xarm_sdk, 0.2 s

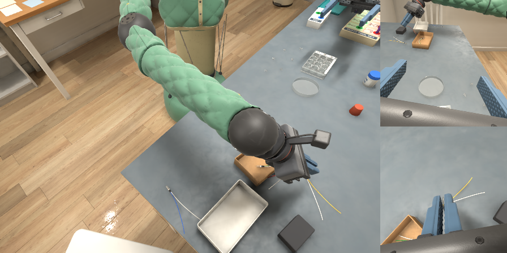R 1003 334 101, 1 75 -66, 100 -1 0, 5. L 533 513 201, 66 -69 -30, -75 -65 -14, 110. Camera 1230 96 571, -58 -8 -81, -6 100 -6
right.set_servo_cartesian([1002.8, 334.2, 100.8, -179.9, -48.5, 89.4])
right.set_gripper_position(40)
left.set_servo_cartesian([532.7, 513.1, 200.7, -155.0, -70.9, -72.9])
left.set_gripper_position(850)

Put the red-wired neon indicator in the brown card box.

right.set_servo_cartesian([971.3, 328.5, 129.9, -179.9, -52.7, 91.5])
right.set_gripper_position(50)
left.set_servo_cartesian([533.2, 513.0, 200.5, -155.2, -70.8, -72.7])
